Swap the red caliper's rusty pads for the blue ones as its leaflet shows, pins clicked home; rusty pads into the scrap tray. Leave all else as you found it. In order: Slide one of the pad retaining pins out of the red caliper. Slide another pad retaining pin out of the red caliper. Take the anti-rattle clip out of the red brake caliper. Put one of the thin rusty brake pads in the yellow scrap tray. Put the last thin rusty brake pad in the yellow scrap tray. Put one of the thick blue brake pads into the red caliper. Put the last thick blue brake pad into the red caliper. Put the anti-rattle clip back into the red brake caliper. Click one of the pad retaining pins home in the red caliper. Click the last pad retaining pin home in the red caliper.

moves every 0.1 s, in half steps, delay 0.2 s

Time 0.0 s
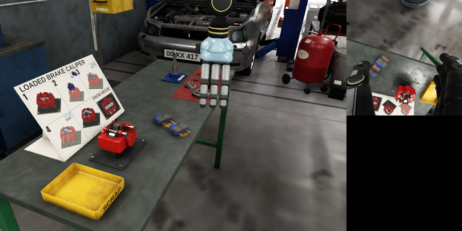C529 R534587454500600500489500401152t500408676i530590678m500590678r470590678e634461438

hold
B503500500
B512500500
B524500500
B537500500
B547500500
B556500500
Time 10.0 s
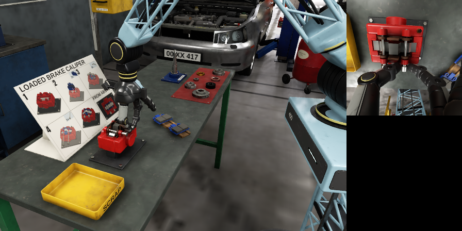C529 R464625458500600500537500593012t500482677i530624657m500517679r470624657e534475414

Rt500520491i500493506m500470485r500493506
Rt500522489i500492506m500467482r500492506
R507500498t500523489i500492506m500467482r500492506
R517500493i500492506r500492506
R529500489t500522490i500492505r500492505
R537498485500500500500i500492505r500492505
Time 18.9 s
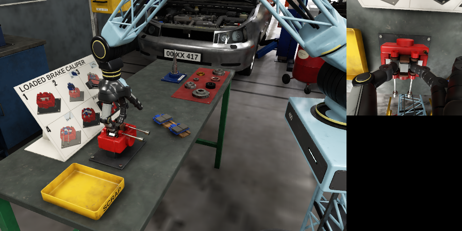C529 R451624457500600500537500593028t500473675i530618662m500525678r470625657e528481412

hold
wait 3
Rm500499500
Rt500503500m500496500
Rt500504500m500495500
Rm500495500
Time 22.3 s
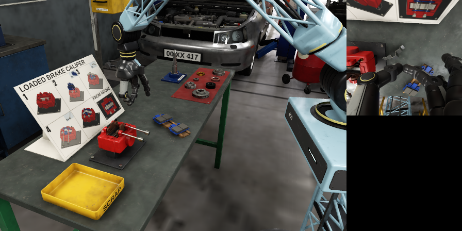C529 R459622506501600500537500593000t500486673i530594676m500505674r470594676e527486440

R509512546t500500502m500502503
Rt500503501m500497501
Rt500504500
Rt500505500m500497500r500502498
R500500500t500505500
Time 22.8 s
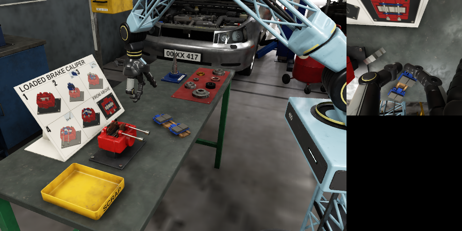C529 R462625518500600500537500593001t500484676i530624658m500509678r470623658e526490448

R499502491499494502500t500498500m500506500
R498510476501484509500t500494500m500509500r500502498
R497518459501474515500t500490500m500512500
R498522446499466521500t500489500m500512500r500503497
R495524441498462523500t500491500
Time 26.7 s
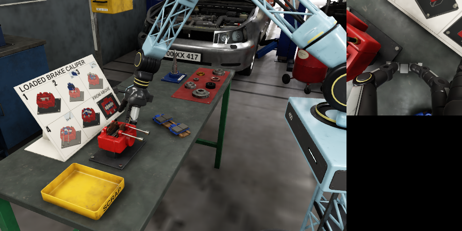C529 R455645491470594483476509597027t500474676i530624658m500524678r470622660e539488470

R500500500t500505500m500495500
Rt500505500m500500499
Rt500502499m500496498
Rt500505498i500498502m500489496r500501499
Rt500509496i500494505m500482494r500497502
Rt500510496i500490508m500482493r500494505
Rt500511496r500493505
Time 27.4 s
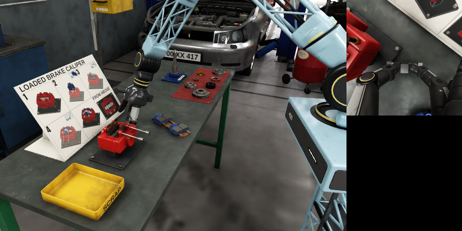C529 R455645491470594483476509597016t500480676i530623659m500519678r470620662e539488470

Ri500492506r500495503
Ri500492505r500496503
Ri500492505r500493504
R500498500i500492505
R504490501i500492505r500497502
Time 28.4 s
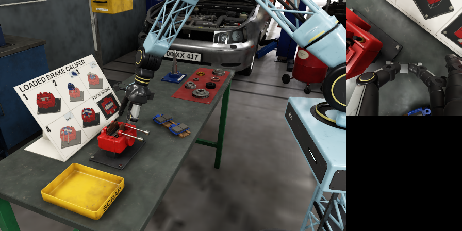C529 R457640492470594484477509597015t500480676i530600674m500518678r470601674e541484468

R516498580503526499500r500496501
R517500591504530501500r500496502
R517502597506532502500
R519502598506532500500
R517502595504532499500
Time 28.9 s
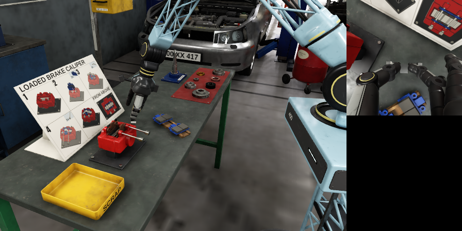C529 R460638507468594491493507600015t500480676i530600675m500518678r470596676e543484470

R519500598504532499500
R520502600506532500500
R517500595506530500500
R515502584504528499500
R513504570504524499500
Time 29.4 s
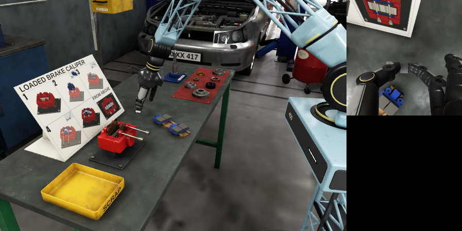C529 R465639534467594505523503597015t500480676i530600675m500518678r470595677e541488474

R508516545504516499500
R503528522
R500536506
R501534503
R503522499
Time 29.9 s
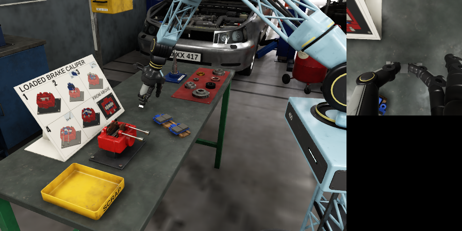C529 R467642547469594511537501593015t500480676i530600675m500518678r470595677e539493476

R501510498
hold
hold
Rt500506498m500490497
Rt500501500m500499500
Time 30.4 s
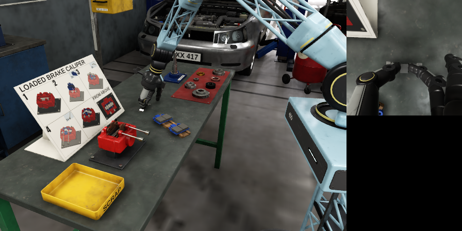C529 R467646547469594512537501593015t500480676i530600675m500518678r470595677e538495479

Rt500499500m500501500
R501498498t500499500
R501480498t500499500m500500499
R499456496t500498500m500501500
R497434484501492498500t500496500m500503500
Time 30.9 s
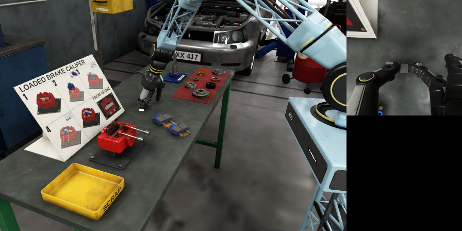C529 R467646547469594512537501593018t500479676i530600675m500520678r470595677e538495478

R496428463499482496500i500512493r500515492
R490440433499468491500i500514491r500520488
R485456404500454487500i500512492r500520487
R483470386501444485500i500513490r500515489
R483476380503442486500i500514489r500511492
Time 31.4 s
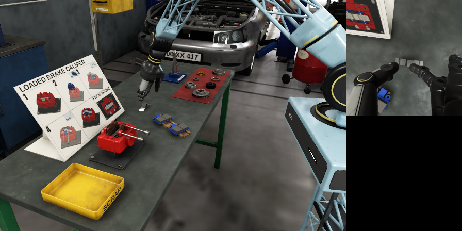C529 R467632540470595509526500596024t500475676i530610669m500523678r470607670e541486471

R483478380503442486500r500507495
R482478377505440487500i500505496r500503497
R482478377505440487500i500502498r500501499
R482478377507440487500r500503497
R484476378508442488500i500502498r500503497
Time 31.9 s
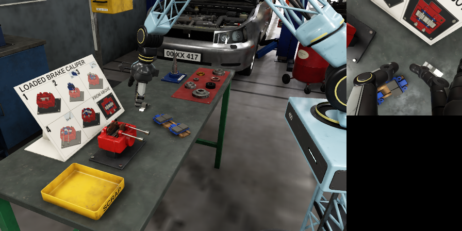C529 R462625507480598499472495596025t500475676i530624658m500523678r470622659e541477455

R484476378510442489500r500504496
R484476378510442491500
R484478378509442493500
R483478384511444493500
R485480391510448495500
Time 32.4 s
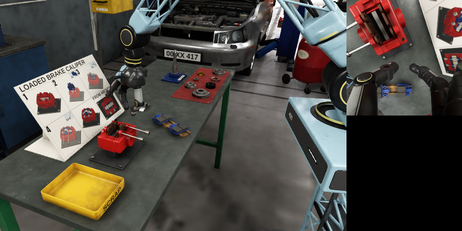C529 R459620480488599500432492573025t500475676i530622659m500523678r470622660e541472442

R489484411508458496500
R491488440505472498500
R497494471503486499500
R498500489
hold
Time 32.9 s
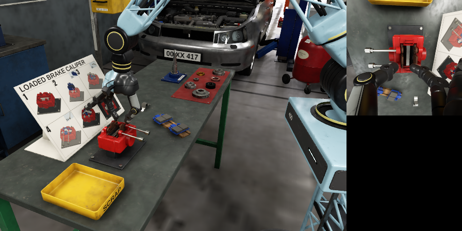C529 R456615456491600504408491539025t500475676i530623659m500523678r470622660e543468429

R499500502500500500500
hold
Rt500504500i500502498m500497500r500503497
Rt500505500m500495500
R502508501t500505500
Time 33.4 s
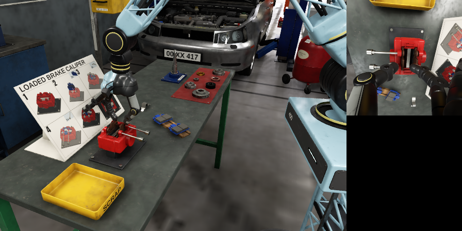C529 R455615454491600504408491537024t500475676i530622659m500522678r470622660e543468429

R502520501t500502499m500497499r500503497
R502532501t500505498i500501499m500492497r500501499
R501536503498502499500t500501500i500503497m500499500r500504496
R502528501t500504499i500502498m500495499r500503497
R500512500500500500500t500507498i500498501m500490497r500499500
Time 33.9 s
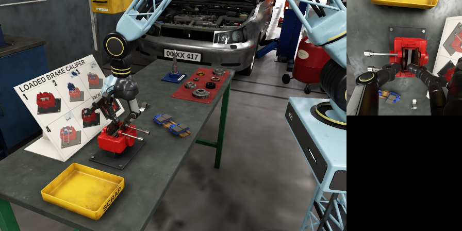C529 R456620455492600504408491537011t500481675i530621660m500515676r470620661e541469429

R501502498t500499501i500504496m500502501r500505495
Ri500505496r500503497
Rt500496502i500510492m500507503
Rt500498501i500505496m500503501r500504497
Rt500501500i500502498m500499500r500508493
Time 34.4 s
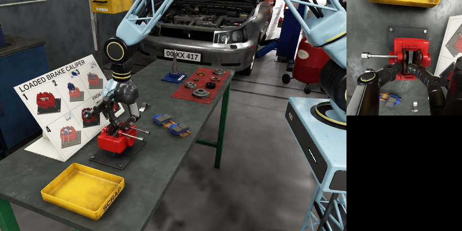C529 R456622455492600504408491537011t500481676i530623659m500516678r470616664e540471430

Rt500505500m500495500r500508493
Rm500495500
Rt500505500m500495500
Rt500505500m500494500
Rt500505500m500498500
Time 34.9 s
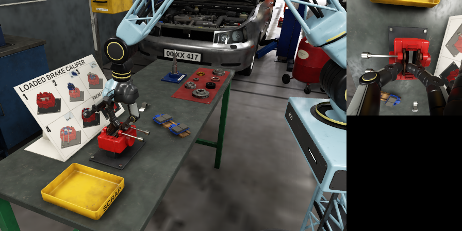C529 R456622455492600504408491537005t500485676i530624657m500513678r470621660e540471430

Rt500507497i500497502m500488495r500502498
Rt500514492i500493506m500475486r500498501
R500498500t500521488i500492506m500466479r500494505
R500482500t500520489i500492506m500467481r500493505
R500462500t500521489i500492506r500494504
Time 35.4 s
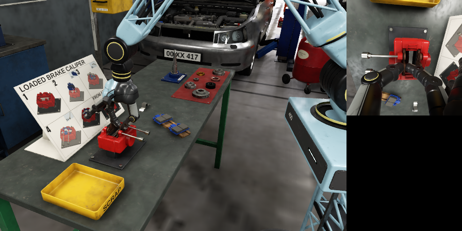C529 R456622455492600504408491537000t500488675i530620661m500510678r470618663e539471430

R500446500t500520490i500492505r500496503
R500436500i500492505m500467481
R500424500i500492505r500502499
R498416499i500492505
R493426489499500497500i500492505
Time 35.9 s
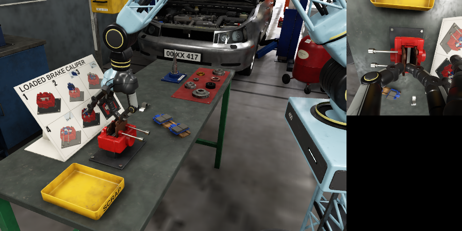C529 R456612455492600504408491537000t500489675i530607669m500510678r470608670e544467429

R485446476i500492504
R472482452498500493500
R461510435497500490500
R454536418496500488500i500498501r500499500
R450548413496500488500
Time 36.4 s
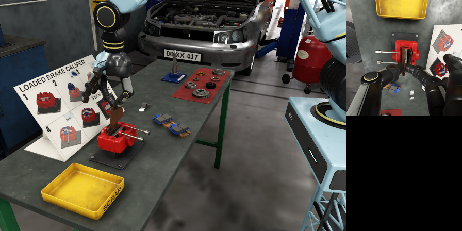C529 R452599448494600503408494538000t500489675i530596676m500510678r470609670e550462426

R448552406496500488500r500498501
R446552405493500489500r500494503
R446552405493500489500
R448550407495500490500r500495503
R451548411495500490500r500495503
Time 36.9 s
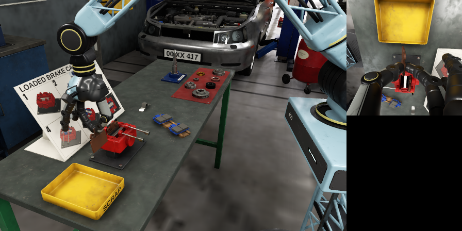C529 R440611425505600498408505538000t500489675i530595676m500510678r470604672e534476418

R455544416495500490500
R465536437496500492500r500498501
R475524455498500495500
R487512476
hold
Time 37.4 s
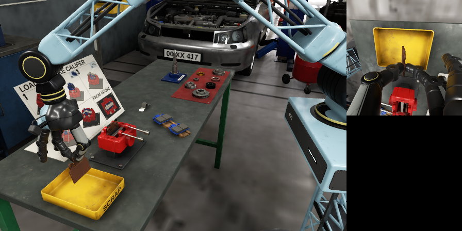C529 R429622406514599495408515537000t500489675i530595676m500510678r470598675e519493411

hold
hold
hold
R502514501
R504528501
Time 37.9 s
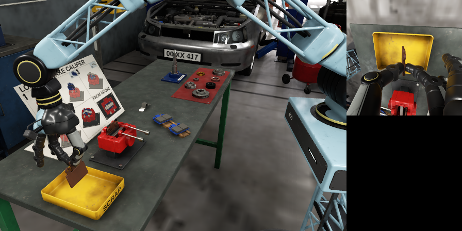C529 R428623404515599495409516537000t500489675i530595676m500510678r470598675e517496410

R504542501
R502542501
R504538501
R502530501499498502500
R500516500
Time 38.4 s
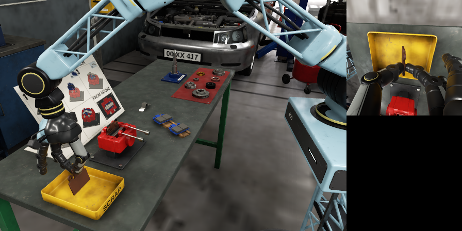C529 R429632404515599495409516537000t500489675i530595676m500510678r470598675e515500410

hold
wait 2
Rt500510495m500482492
Rt500501500m500499500
Rt500499500m500501500
R497498501
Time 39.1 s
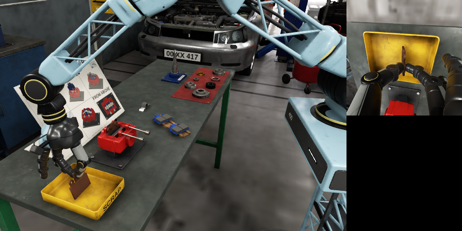C529 R429634404514599495408515536000t500488675i530595676m500511678r470598675e514500410

R487496506t500499499m500500499
R475490510m500500499
R475474510t500496499m500503499
R484458509t500496500m500504499
R497442514i500504498m500503500r500503498
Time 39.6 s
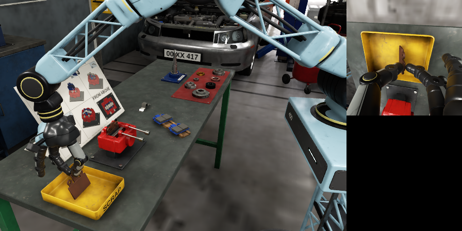C529 R425632405514599495408515537005t500486675i530595676m500513678r470598675e513502411

R510438527501500503500t500498501i500516491r500515491
R524450553502502505500t500498501i500517491m500501501r500520487
R536464578503502510500i500516490
R545476601504500512500i500515489r500512491
R548478610505500515500i500511491r500508494
